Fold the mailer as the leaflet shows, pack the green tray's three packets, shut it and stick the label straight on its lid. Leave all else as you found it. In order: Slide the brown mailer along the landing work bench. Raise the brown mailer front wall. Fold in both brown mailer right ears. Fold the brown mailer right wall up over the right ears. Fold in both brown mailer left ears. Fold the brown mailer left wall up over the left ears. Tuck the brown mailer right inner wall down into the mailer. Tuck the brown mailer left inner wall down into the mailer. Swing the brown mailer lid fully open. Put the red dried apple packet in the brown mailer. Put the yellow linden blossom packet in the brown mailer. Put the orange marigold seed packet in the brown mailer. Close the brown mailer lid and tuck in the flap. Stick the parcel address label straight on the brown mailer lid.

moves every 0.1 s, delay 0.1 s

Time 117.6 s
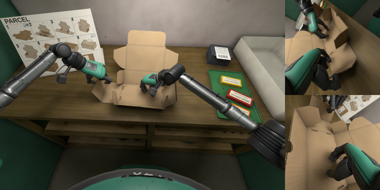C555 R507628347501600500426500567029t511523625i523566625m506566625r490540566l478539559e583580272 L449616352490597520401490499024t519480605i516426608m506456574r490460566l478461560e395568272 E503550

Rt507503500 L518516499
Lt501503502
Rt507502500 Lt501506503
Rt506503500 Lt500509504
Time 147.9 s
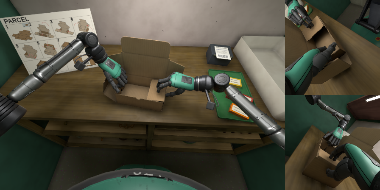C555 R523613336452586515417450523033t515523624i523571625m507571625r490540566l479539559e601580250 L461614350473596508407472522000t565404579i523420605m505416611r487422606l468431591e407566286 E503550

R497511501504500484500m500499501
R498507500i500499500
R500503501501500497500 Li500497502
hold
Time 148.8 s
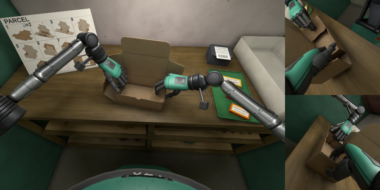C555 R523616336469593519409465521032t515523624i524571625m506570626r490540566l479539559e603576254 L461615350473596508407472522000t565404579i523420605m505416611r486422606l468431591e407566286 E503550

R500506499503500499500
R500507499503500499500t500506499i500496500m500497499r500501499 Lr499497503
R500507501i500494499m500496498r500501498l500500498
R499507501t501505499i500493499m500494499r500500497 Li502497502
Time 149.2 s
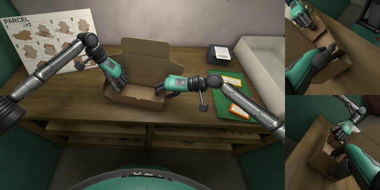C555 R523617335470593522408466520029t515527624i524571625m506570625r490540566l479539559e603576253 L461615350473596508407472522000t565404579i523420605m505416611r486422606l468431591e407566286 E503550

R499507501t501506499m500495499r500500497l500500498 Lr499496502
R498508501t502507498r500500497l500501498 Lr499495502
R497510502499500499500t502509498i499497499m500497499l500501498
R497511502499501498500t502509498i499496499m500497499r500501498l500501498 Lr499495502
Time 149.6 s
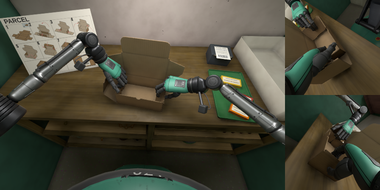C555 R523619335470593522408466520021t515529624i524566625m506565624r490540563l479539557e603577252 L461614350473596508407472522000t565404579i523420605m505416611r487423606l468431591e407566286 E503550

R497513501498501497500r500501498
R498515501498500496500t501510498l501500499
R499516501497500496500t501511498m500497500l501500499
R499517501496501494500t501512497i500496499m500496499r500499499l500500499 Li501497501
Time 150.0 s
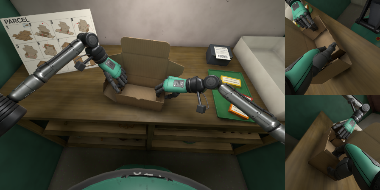C554 R523620336474594523407469521019t515530623i523565624m506564623r490542560l478540555e603577254 L461615350473596508406472521000t565404579i523420605m505416611r487422606l468431591e407566286 E503550

R498518500496501492500t501513497l500500499
R498519500496501491500t502514496i500495499m500495499r500499499l500500499
R499520500495501491500 Li502497501
R499521500495502490500t502515496i499495499m500495499l500501499
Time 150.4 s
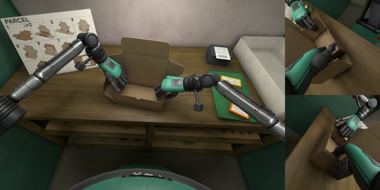C554 R523620336484596521405479523017t515531623i523564624m506563623r490543558l478540553e603575257 L461615350473596508406472521000t565404579i523419605m505416611r487421606l468431591e408566286 E503550

R500522499495502490500t502516496i499495499
R501522499495501491500t502516495i499495499m499495499r500500501l500501499
R501522499495501493500t502517495i499495499r500500501 Li502498501
R502523499495501496500m500496499r500500501 Lr500496501
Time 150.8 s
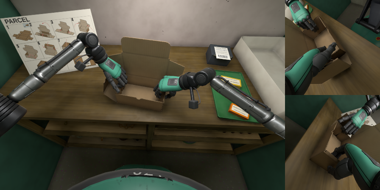C554 R524621336498598518403493525013t515533623i523561624m506561623r490543555l478542552e601574261 L461615350473596509406472521000t565404579i523419605m505416611r487421606l468431591e408566286 E503550

R502523499496501498500r500500501l501500499
R503523498 Li502499502
R503522498
R503516498 Lr499497502
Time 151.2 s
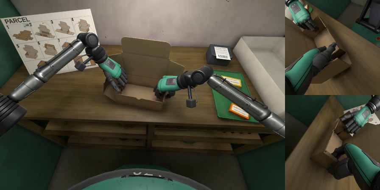C554 R524621336502598517403497526011t515534623i523560623m506560623r490544555l478542551e601574262 L461615350473596508406472521000t565404579i523419605m505416611r487421605l468431591e408566286 E503550

R502510498 Lr499498502
R502509498 Li501497502
R502509499t502518494i500493498m499493498
R501509499r500499500
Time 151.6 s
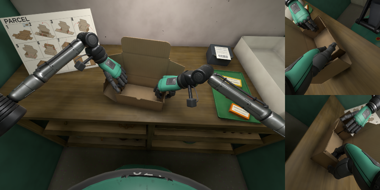C555 R524621336503599516403498526011t515535623i523561624m506561623r490544555l478542551e601574261 L461614350473596508406472521000t565404579i523421605m505416611r487422605l468431591e408566286 E503550

Li501496502r499497503
hold
R502507499499500504500
R502502498501499511500
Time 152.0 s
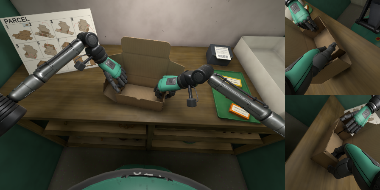C555 R524621336502599516403498526010t515535623i523560624m506560623r490544555l478542551e601574261 L461614350473596508406472522000t565404579i523420605m505416611r487422606l468431591e408566286 E503550

R503499498503498517500
R504499499504498519500 Lr499496502
R504501500504498518500t503520493i498493498m500492497
R502504501502499512500 Li501496501
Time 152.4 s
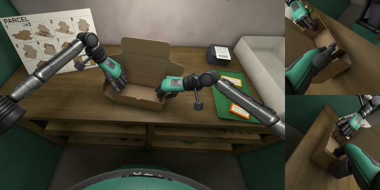C555 R524620335484597519405480523010t515534623i524560624m506560624r490544556l478542551e604575255 L461614350473596508406472522000t565404579i523420605m505416611r487423606l468431591e407566285 E503550

R500508502 Lr499495502
R498511503499501500500
R497513503498501497500
R496515502496502494500e497499508 Lr499496502
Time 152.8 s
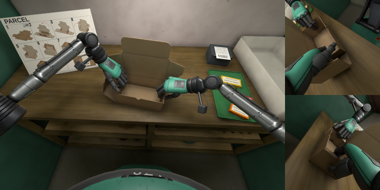C555 R524620335476594522407471520010t515534624i522559624m506559624r490544556l478542551e604576253 L461615350473596508406472521000t565404579i523419605m505416611r487422606l468431591e408566286 E503550

R496517502495502492500i500493498 Li501498502
R497518502495502492500
R497519502494502492500 Lr499497502
R498520501494501491500
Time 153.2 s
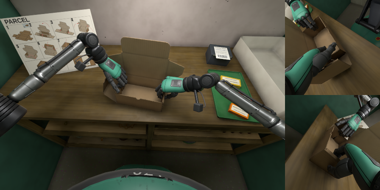C554 R524621336486597521405481523005t516535623i523555623m506555623r490544555l478542550e603574257 L461615350473596508406472521000t565404579i523419605m505416611r487421606l468431591e407566286 E503550

R498521501494501491500
R499522501494502492500 Li502498502
R499522501494502494500i499497499
R500523501
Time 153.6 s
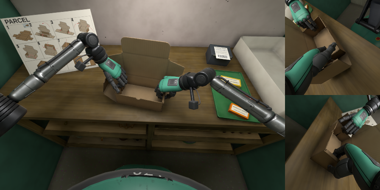C554 R524621336498598519404494526004t516536623i523555623m506555623r490543553l478542550e602574261 L461615350473596508406472521000t565404579i523420605m505416611r486421606l468431591e408566287 E503550

R501523500 Lr500498501
R501523500
R501520500
R500514500 Li502496501
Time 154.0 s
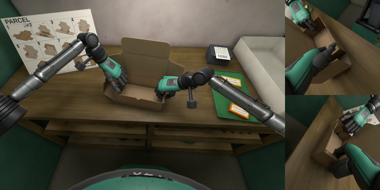C554 R524621336501598518404496527004t516536623i523555623m506555622r490543553l478542550e602574262 L461615350473596508406472521000t565404579i523420605m505416611r486421606l468431591e408566287 E503550

R500509501 Lr500498501
R500509501 Lr500498501
R500509501497500500500
hold
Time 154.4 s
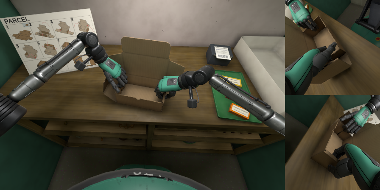C555 R525621335502599516404497526004t515537623i523556624m506556623r490543554l478542551e602573261 L461614350473596508406472521000t565404579i524420604m505416611r487422605l468431591e408566286 E503550

Li501497502r500498502
R500510501t502514495i500497499m500497499
R500512500498501501500t501512496i500499499m500498499
R501515499498501502500t501510497m500499500
R501517499t501509497i499500500 Li501497503
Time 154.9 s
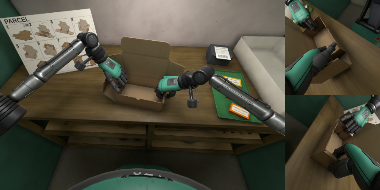C555 R525621335502599516404497526005t515537623i523556624m506557623r490543554l478542551e602573261 L461615350473596508406472521000t565404579i524419604m505416611r487422606l468431591e408566286 E503550

R501519499t501508497i500501500 Lr499497502
R502521499497500500500t501508498m500499500
R502522499t501508498m499500500 Li501497502
R503522499t501507498
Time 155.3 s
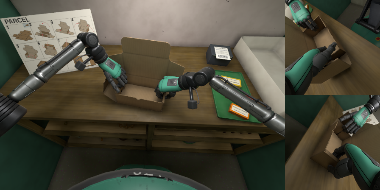C554 R525621336500598518404495527006t515536623i523557623m506557623r490543554l478542551e602574261 L461615350473596508406472521000t565404579i523420605m505416611r487422606l468431591e408566286 E503550

hold
Rm501500500 Li501496502
R503522498i500501501
Lr500497501
Rt500507498
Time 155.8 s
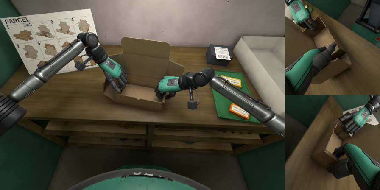C554 R525621336500598519404495526008t516535623i523558624m506557623r490543554l478542551e602574261 L461615350473596508406472521000t565404579i523420605m505416611r487422606l468431591e408566286 E503550

hold
R501522499
R500522499
R499523499
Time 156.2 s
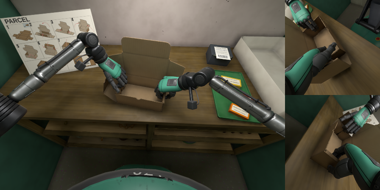C554 R524621336500598519404495526008t515534623i523558624m506557623r490543553l478542550e602574261 L461615350473596508406472521000t565404579i523420605m505416611r487421606l468431591e408566286 E503550

R499524499 Lr499498501
R499524499
R499524499
hold
Li502496502
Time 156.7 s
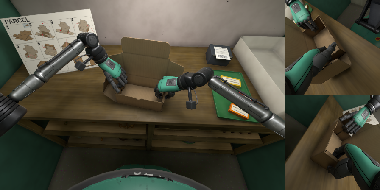C554 R524621336500598519404495527010t515533624i523558624m506557623r490543552l478542550e601574261 L461615350473596508406472521000t565404579i523420605m505416611r487421606l468431591e408566287 E503550

hold
Lr500499501
hold
hold
hold
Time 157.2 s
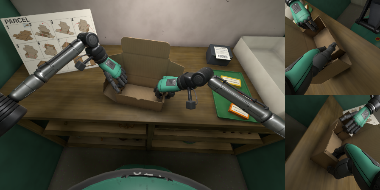C554 R524622336500598519404495527011t515532624i523558624m506557623r490543552l478542550e601574261 L461615350473596508406472521000t565404579i523420605m505416611r487422606l468431591e408566287 E503550

hold
hold
hold
Lr500498500
hold
hold
Li502496502
hold
hold
Lr499499501
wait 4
Lr499498502
hold
hold
hold
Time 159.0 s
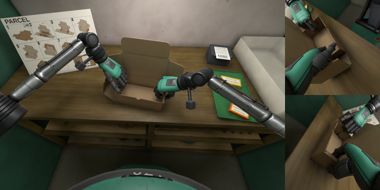C554 R524622336500598519404495527011t515532624i523558624m506557623r490543552l478542550e601574261 L461615350473596508407472521000t565404579i523420605m505416611r487422606l468431591e408566287 E503550

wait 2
R501522498t501513496i500498499m500499499r500500504l500500501
R502520498t502523492i499493497m499494497r500500505
Rt504532486i498489495m499490495
Rt504532486r500500504
R501521499m500493497 Lr500498501
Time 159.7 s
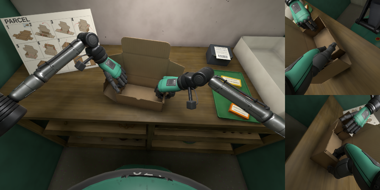C554 R524621336501598519404496527004t515534623i522553622m506554622r490543553l478542551e602574261 L461615350473596508406472521000t565404579i523420605m505416611r487422606l468431591e408566286 E503550

R501522499
Rt504531486
R501523499 Li502496502
Rr500501503
Lr499497501
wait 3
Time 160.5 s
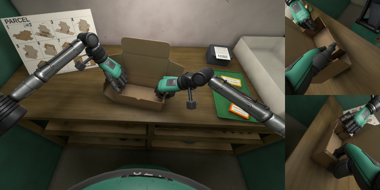C554 R524621336501598519404496526004t515534624i522553622m506554622r490543553l478542551e602574261 L461615350473596508406472521000t565404579i523419605m505416611r487422606l468431591e408566287 E503550

R501516499
R501510498 Li502496503
R501504499496500503500 Lr499498501
R501499499497500505500i499492497m499492496
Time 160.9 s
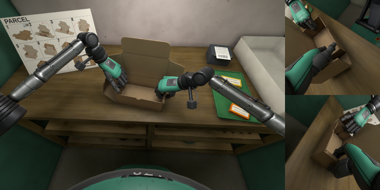C555 R524621335501598518404496526004t515535623i522554622m507555623r490543554l478542551e602574261 L461614350473596508406472522000t565404579i523420605m505416611r487422606l468431591e408566286 E503550

R500498499m499491495l501500499
Rt504531486i499489496m499488494
hold
R500500501
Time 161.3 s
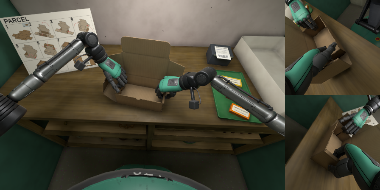C555 R524620334498599517404494526004t515536624i522555623m507555623r490544555l478542551e603573259 L461614350473596508407472522000t565404579i524419605m505416611r487422605l468431591e408566285 E503550

hold
R500503501t503527488i499491496m498491495
R500508501t503522491i499493497m498493496 Li501496502
R500512501t502519493i499494498m499494497
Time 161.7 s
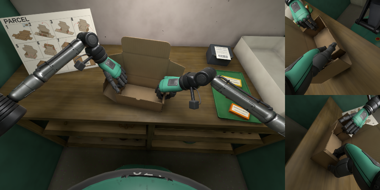C555 R524621335498599517404493526004t515536624i523555624m506555623r490544555l478542551e602573259 L461614350473596508407472522000t565404579i524419605m505416611r487422605l468431591e408566286 E503550

R500517501498500500500t502517494i499496499m500495498
R500520501497500498500t502516495i500497499m500496499 Li501497502r499497502
R500522501t501515495i500498499m500497499 Lr499497502
R501525501496501498500
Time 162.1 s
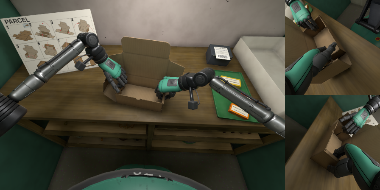C554 R524621336499598518404494526005t515535624i523554624m506555624r490544555l478542550e602574261 L461615350473596508406472521000t565404579i523419605m505416611r486422606l468431591e408566287 E503550

R501526500t501514496i500499500m500498499
R501526500 Li501497501
R501526500t501514496
Rt501514496
Rm500499500
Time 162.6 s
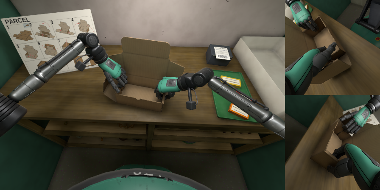C554 R524622336500598519404495527006t515533625i523554624m506554623r490543554l478542550e601574261 L461615350473596508406472521000t565404579i523420605m505416611r486421606l468431591e408566287 E503550

Li502497502
R502522499t501514496 Lr500498501
R502516498
R501510498
R501505498 L498508501
R500503500 L498507500499499503500
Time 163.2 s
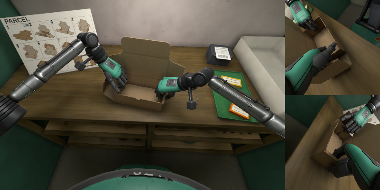C555 R524622335501599517404496527006t515534624i523555624m506555624r490544554l478542550e602574260 L461615350473596508406472522000t565404579i523420605m505416611r487422605l468431591e408566286 E503550

R500503503498498501500 L498507498499497503500r499497502
R501503507498495501500t502512496 L498507495499495503500
R502503511499493500500 L498507493499493503500
R502503514499492500500 L498508491499492502500
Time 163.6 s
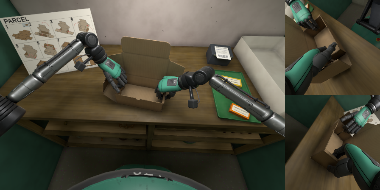C555 R524621335500599516403496525006t515535624i523555624m506556624r490544555l478542550e601574261 L461614349472596507406472519000t565404579i523419605m505416611r487422606l468431591e407566285 E503550

R502503513499491500500t500511496 L497508490499491502500
R502503513499491500500 L497508490499492502500
R501503511499493500500 L498508492499494503500
R501503508499495501500t500511497 L498508494499496503500r500499501
